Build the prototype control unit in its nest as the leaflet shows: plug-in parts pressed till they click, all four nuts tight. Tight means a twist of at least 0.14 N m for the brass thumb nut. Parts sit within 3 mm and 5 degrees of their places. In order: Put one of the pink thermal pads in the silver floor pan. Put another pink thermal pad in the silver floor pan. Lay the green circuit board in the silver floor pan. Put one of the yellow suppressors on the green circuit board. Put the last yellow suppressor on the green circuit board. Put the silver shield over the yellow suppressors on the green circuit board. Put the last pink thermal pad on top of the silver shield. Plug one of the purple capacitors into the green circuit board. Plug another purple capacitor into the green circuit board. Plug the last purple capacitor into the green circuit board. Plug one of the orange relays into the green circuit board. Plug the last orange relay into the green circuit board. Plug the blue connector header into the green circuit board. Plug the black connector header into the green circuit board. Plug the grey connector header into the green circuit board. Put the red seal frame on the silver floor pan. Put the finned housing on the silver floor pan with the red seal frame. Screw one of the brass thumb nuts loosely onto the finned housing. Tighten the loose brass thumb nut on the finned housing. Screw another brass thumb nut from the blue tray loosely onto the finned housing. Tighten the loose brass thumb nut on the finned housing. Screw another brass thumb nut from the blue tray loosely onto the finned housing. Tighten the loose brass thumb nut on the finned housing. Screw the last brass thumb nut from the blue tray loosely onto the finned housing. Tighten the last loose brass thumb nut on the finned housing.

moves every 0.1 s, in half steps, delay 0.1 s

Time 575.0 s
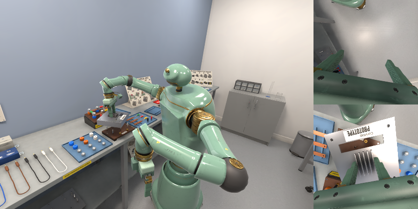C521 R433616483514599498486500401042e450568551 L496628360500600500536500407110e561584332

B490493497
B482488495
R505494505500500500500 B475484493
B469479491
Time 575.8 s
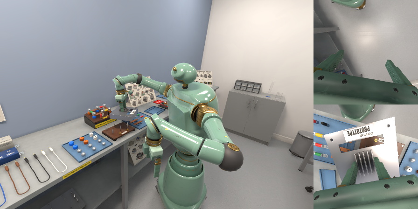C521 R451616513515599498481500402042e471568581 L507628388500600500531500405110e572584357

B449466486
B448465485
B449466485
B450467486
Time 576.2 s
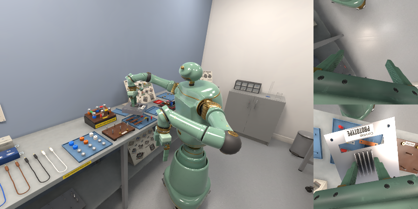C521 R468616540515599497477500403042e491568606 L519628412500600500527500404110e582584378

B452468487
B455470487
B460473488
B466477490
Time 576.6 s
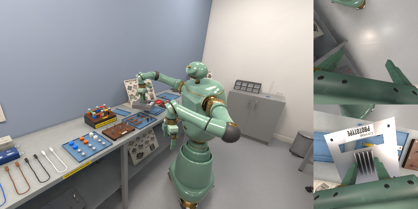C521 R484616562514599496473500404042e509568628 L530628433500600500524500403110e592584396

B472482493
B479486494
B486491496
B493495498
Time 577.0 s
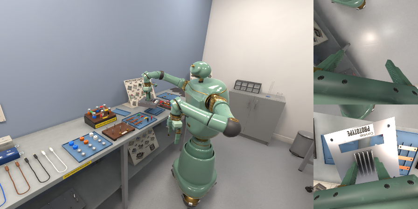C521 R493616573514599496472500404042e519568638 L536628443500600500522500402110e597584405

B496497499
B494494498
B488488496
B481483494
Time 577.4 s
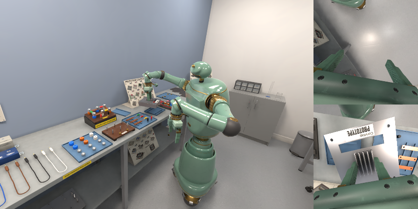C521 R495616577515599496471501404042e522568642 L538628446500600500521500402110e599584409

B476478492
B472474491
B467470490
B463466488
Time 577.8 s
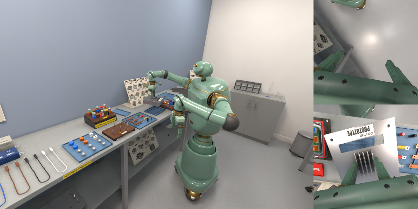C521 R505616594514599496468501405042e534568658 L544628462500600500518500402110e604584423

B459463487
B457462486
B456461486
B456460486
